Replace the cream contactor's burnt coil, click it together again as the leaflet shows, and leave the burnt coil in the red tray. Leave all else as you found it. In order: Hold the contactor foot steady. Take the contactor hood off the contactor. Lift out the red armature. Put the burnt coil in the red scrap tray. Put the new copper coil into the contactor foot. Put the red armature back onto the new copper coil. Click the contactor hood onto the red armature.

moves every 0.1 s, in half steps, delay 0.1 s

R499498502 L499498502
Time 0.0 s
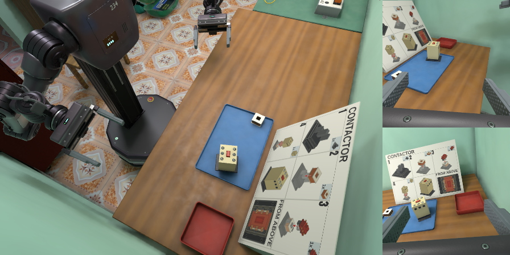C560 R434628312589526462458513410110e329666353 L504649420493521402400505508110e463654545

B503499494
B509497479
B515495464
B517494458
R498502496 B515494465
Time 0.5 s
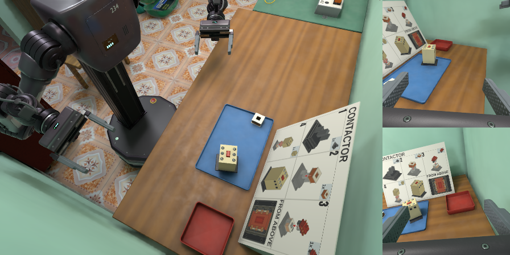C560 R427627305586526455451512414110e325666353 L504649408486521403401505516110e471654538

B508497482
hold
hold
hold
hold
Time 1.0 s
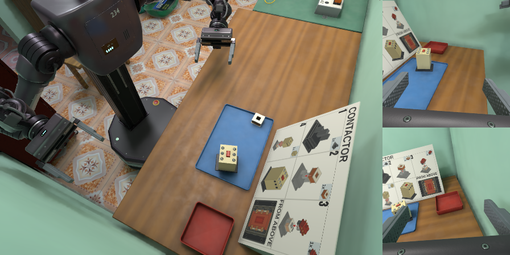C560 R421627301583526451447512416110e322666354 L503648400481521404402505520110e478654529

hold
L498500499
hold
hold
hold
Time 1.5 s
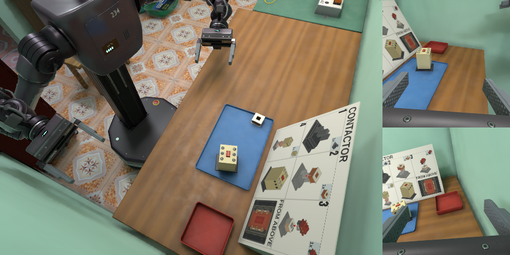C560 R422628301583526451447512416110e322666354 L504649399481521404402505520110e479654529

R512494500514510487465 L500500496511496518460
R523488499530518476500 L501500489520492537460
R533482498540524466500 L504500484529488551460
R538478499546526460500 L504500481534484557500
R540472502546524455500 L504498481534482557460
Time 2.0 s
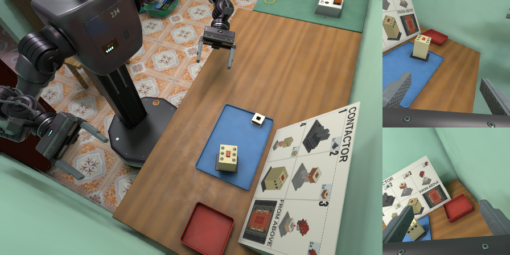C560 R428625300581522445442543431090e323665351 L504649396480531407405473512094e485650527

R540466502545520454500 L503498483535480555500
R541460505542514450500 L503498486536478550500e547488453
R542454508539510448500 L505498487538474547500e546510436
R547446511540504449500 L503496486540470543500e549510422
R554440515544498447500 L504492484542466540500e551498414
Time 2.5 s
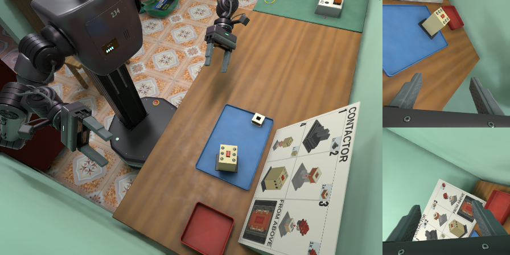C560 R440615301580509440464587466075e328660341 L506649391479552417431432476070e498643516

R561436523548490449500 L505492482543460538500e551474419
R567434531547482453500e536450445 L507490483543454534500e546450427
R569438540546476464500e529432445 L509488489538452526500e540440438
R566450542543472476500e538438453 L508488491532452521500e531434449
R563460543540470486500e552450458 L509490489527454518500e522422462
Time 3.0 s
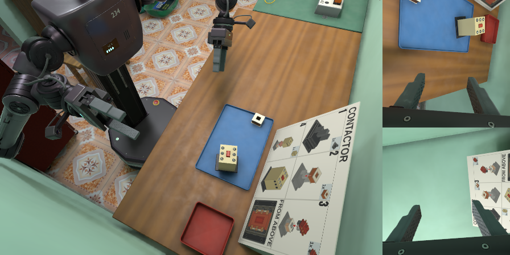C560 R457598308588499452504600506075e337647327 L508647388489575434473434430062e511634496

R499508490503500499500 L492502498492516493500e493524508 B500500499
Le485558522
B500500499
R498500499503500499500 L496498500497502498500
hold
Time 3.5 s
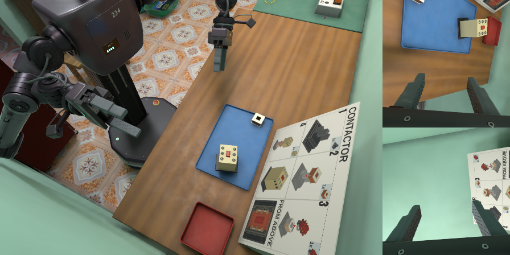C560 R457599308588499452504600506075e337647327 L508647387488574434471434431062e512633495

R494496499498500499500e509512500
R492498498e522528506
Re529534505
R498498503e529526502
Re516512500
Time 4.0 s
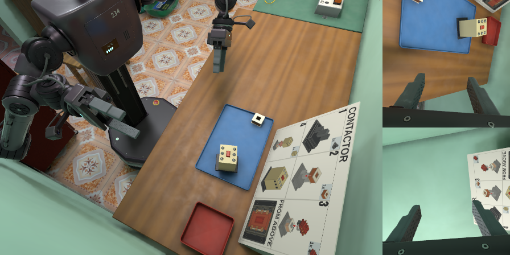C560 R456599307588499452504600506075e341651327 L508648386488574434471434431062e512633495

hold
hold
hold
L499498502 B501502499
B505512495
B512526488
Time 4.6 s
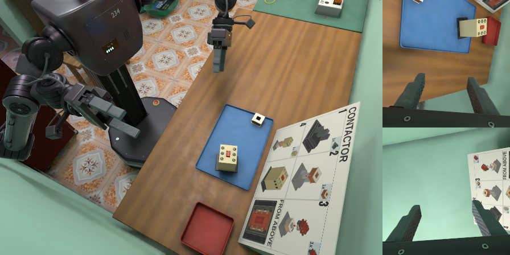C560 R457599307588499452504600506075e343653327 L508648387488574434471434431062e512633495

B518539483
B520545481
B520545481
B518539483
B512527488
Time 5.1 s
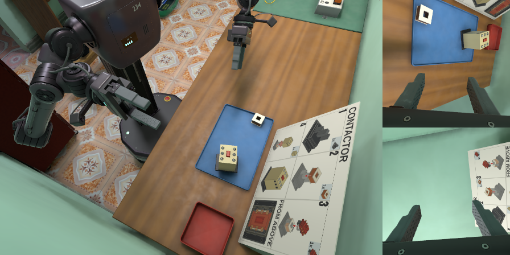C560 R468599313585499447504600505075e356653339 L523648389484574434468433433062e535633497

B505511494
hold
hold
hold
hold
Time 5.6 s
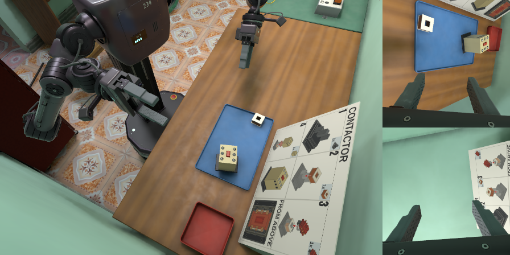C560 R471599314583499445505600505075e360653344 L529647389483574435465434434062e543633497

hold
hold
hold
hold
hold
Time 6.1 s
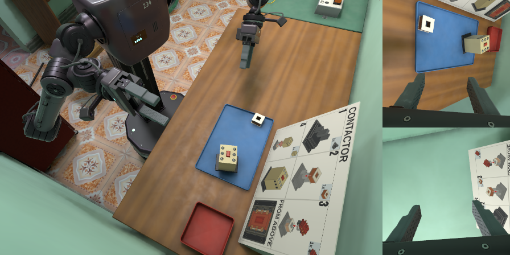C560 R472599315583499445505600505075e360653344 L530648389483574435466434434062e543633497

R523524513515494506500 L495510493512488511500e506488481
R545552526531486511500 L490522485523474525500e511474465
R559570534542482515500 L491530479531464531500e512462454
R566582542550480522500 L489532480537458532500e512448447
R564584550556480527500e572464463 L487528483540454530500e508436445
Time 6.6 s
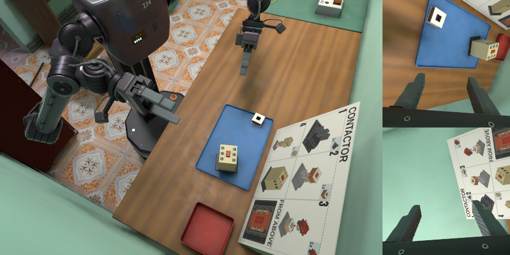C560 R481609319587515454496597525075e366649339 L529652386481580443488441420062e545628491

R555582557559484529500e562446464 L488526489541450526500e505432443
R537576556561492535500e558434466 L488524493540448518500e498430443
R521568551561500539500e560428472 L490520494539446513500e493432443
R509552544555506541500e545410477 L492518493534444508500e487438442
R500542532551514540500e530396485 L495522493530444503500e483444442
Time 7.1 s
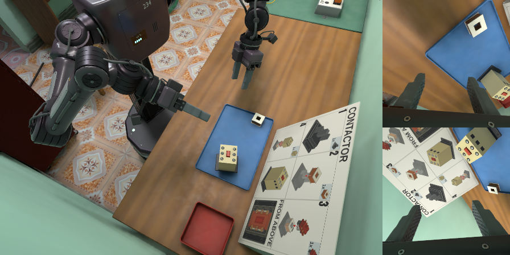C560 R494630331582555481470568567075e384635330 L526659382482592465535473410062e545609476

R497536514549524539500e530394492 L494524490526442499500e478446441
R501538498546534540500e537400500 L497526482522440494500e473450438
R516550477540542534500e545424505 L493528459503440499500e480468459
R531566458531548527500e553452507 L487526437476444505500e494492490
R541578452519546515500e549472507 L483516426457454515500e512526519
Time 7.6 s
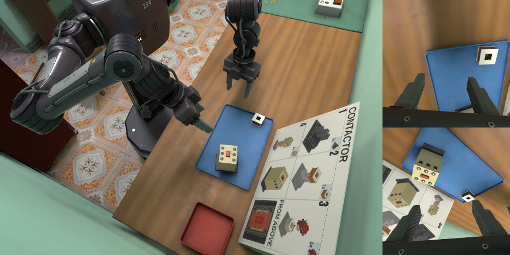C560 R496644334551586501477513596075e393609328 L525667376496598481582492443062e540596462

R545580454510542506500e540484507 L477504423445464524500
R540572463506534501500e534492505 L476496422440472528500
R531558474503526499500e533506503 L476490424440478528500e520582541
R518534485500514500500 L480486438447482525500
R505514496498504499500 L486486453459486520500
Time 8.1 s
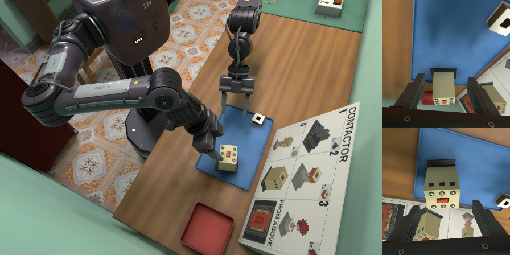C560 R507663322543590495512500599075e403604330 L519669354491577437597494478062e545609470

L490488473474492513500
L495494493488496505500
hold
hold
hold
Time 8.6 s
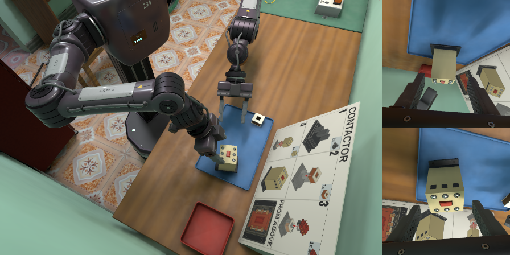C560 R508665321543590493514501599075e404605330 L517667348489562422599500486062e546618474

hold
R498496503
L496496502
hold
hold
hold
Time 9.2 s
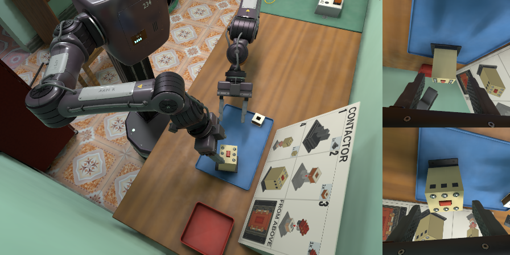C560 R508665322543590493514501599075e404605330 L517667348489562422599500486062e546618474

R511518501 L493520480
R523536499502502501500 L490542457
R527544497 L488560440
R524540495 L488562436e483528433
R518534497 L485556441e479526435
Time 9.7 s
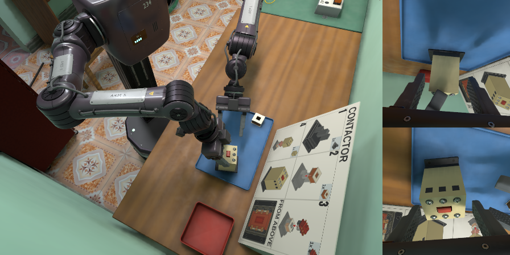C560 R513673321543590494515500599075e408608330 L515677337488562422599500486062e544622465

R513526501 L488544449e479522444
R508514502 L491536463
L494530474
L496526486
R498498503500500500460 L499522497500502500500
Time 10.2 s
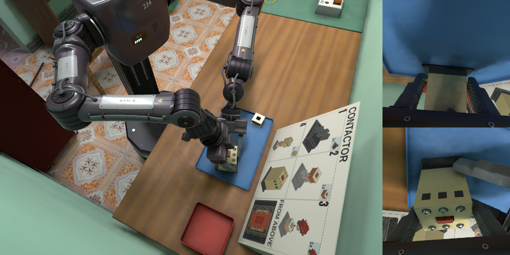C560 R515678320543590494515500599075e412611331 L513689326489562422599500486062e539627452

R499498502500500500460 L501520503
R499498502500500500460 L500524504500500500500
hold
L501526505
R501502505500500500460
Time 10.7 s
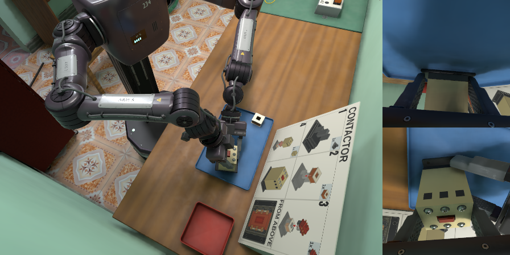C560 R515677320543590493515500599063e412611331 L512690325488559420599500485062e538630451

R501502505500500500490
R501502505500500500490
R501502505500500500490
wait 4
R502492504
R501478505
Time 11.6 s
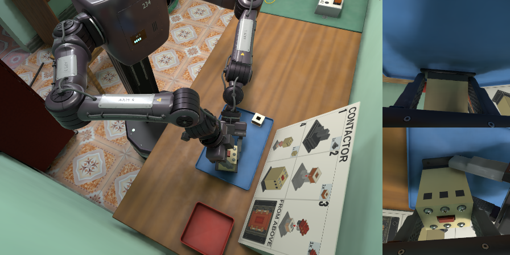C560 R515677320543590493516500599063e412611331 L513690324488559420599500485062e538630451

R501458505
R501446503
R499468502
hold
R500500500
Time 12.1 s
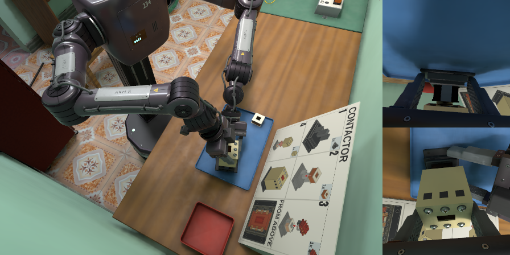C560 R515669321543590493515500599063e412607332 L513690325488559420599500485062e538630452

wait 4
R499500497
hold
hold
hold
R499478502e502484504 L500512509
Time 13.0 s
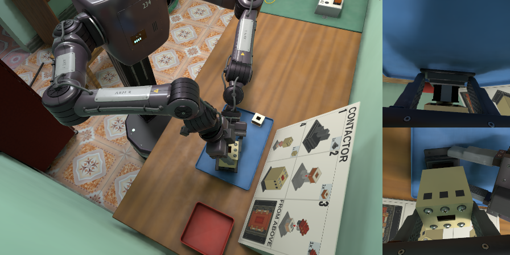C560 R515669320543590493515500599063e412607332 L513690325488559420599500485062e538630451

R499454502 L501496510
R499440502 L502478517
R496438500 L501456526503500499500
R475444491e487472502 L503434543505500499500e519456527
R451456477e464470498 L508420551511500497466
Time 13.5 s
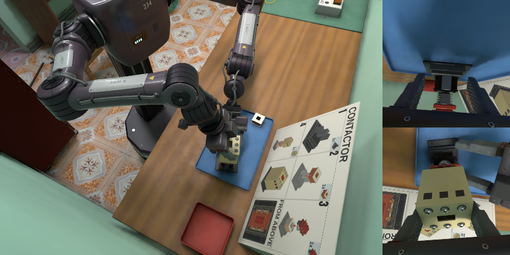C560 R515657320543590493515500599063e412602333 L513684329488562422599500485062e540627454

R430476462501500498500e440484491 L505426528523500497500
R417496452e431502488 L501438498534500497500
R412514448 L498450476540500495500
R418530451502500501500 L498456471538500494500
R431552463 L497464477531500495500
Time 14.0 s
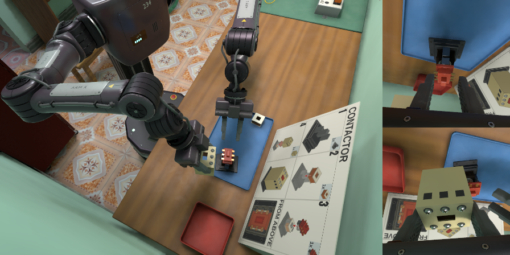C560 R494655308544590494515499599063e394599330 L514667331491580441599500485028e537610448

R448572475 L499470486524500495500
R465584485 L500482496514500496500
R477584492
R490570497e495524497
R497554501e504516498
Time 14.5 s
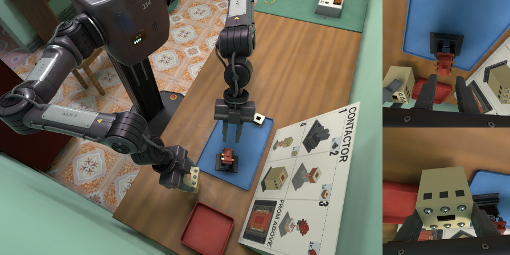C560 R483676301543590494516499599063e383609329 L514662328493588454599500485028e526601434

R498532503e505510499
R498514503500500500517
hold
R501500503
hold
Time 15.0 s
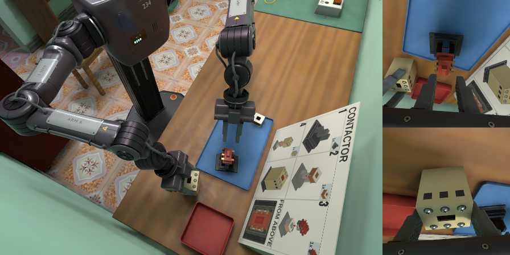C560 R483682301543590494515499599068e382611329 L514662328493588454599500485028e526601434

hold
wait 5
R499496506 L501500505
hold
hold
hold
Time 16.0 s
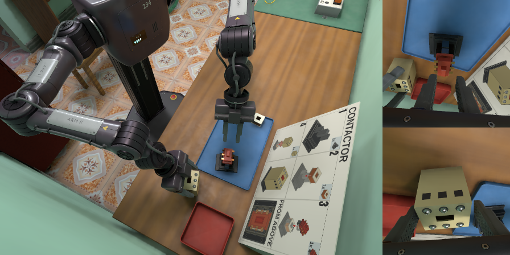C560 R483682301543590494515499599080e382611329 L514662328493588454599500485028e526601435

R494476503 L492518486502500501500
R486452508 L486538469
R486438520 L487544467
R495440534 L492536474497500501472
R507452543 L497522489
